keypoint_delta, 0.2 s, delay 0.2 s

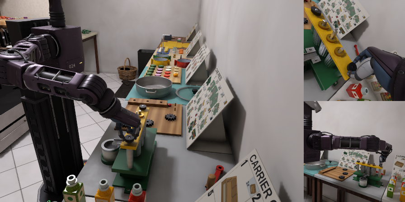R -62 392 552, 0 100 1, 96 0 26, 13, tips 13 22 104, 13 57 105, 5 38 53, -8 36 47, -18 35 43. Base. Camera 1408, 1 43 90, 100 -2 0

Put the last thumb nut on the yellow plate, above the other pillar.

R500502500512499516486499484t501515496i502486496m500500501r500499500l500500500
